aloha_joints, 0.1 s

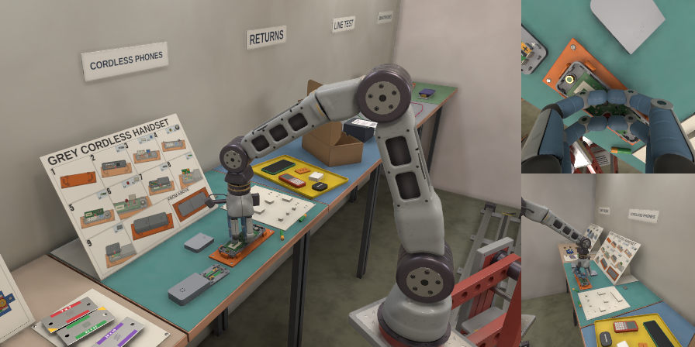R joints 50 15 111 -1 55 59, 619 -361 820, -2 0 -100, -32 -95 1, 0, tips 18 -8 131, 18 6 131, -18 7 124, -18 -9 124. Torso joints 178. Base. Camera 1078 524 1467, -46 -79 -41, -87 50 2
[0.868, 0.255, 1.943, -0.018, 0.954, 1.034, 0.00, 0.018, -0.008, 0.131, 0.018, 0.006, 0.131, -0.018, 0.007, 0.124, -0.018, -0.009, 0.124, 0.178, 0.000, 0.000, 0.000]

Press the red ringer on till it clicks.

[0.873, 0.261, 1.970, -0.002, 0.909, 1.019, 0.00, 0.018, -0.008, 0.130, 0.018, 0.004, 0.129, -0.018, 0.004, 0.130, -0.018, -0.007, 0.130, 0.177, 0.000, 0.000, 0.000]
